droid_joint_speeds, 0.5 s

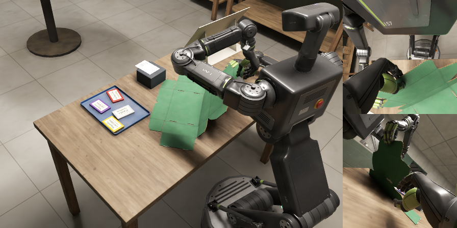R joints 31 29 -29 69 128 -85 -91, 446 -96 874, -11 80 -59, -9 58 81, 30, tips 15 24 125, 21 69 126, 4 69 125, -12 70 121, -28 72 109. L joints 90 19 -68 122 109 -97 -27, 275 30 1045, 27 29 -92, 63 67 39, 9, tips 15 -34 125, 21 -58 126, 4 -60 125, -13 -57 122, -28 -62 109. Torso joints 401. Base. Camera -546 963 1921, 60 -41 -69, -53 -85 5

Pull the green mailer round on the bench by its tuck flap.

[0.00, 0.00, 0.00, 0.00, 0.00, 0.00, 0.00, 0.69, 0.000, 0.000, 0.000, 0.000, 0.000, 0.000, 0.000, 0.000, 0.000, 0.000, 0.000, 0.000, 0.000, 0.000, 0.000, 0.00, 0.00, 0.00, 0.00, 0.00, 0.00, 0.00, 1.00, 0.002, -0.024, -0.007, -0.002, 0.018, -0.005, 0.000, 0.010, -0.002, -0.001, 0.009, 0.000, 0.000, 0.023, 0.000, 0.000, 0.000, 0.000, 0.000]
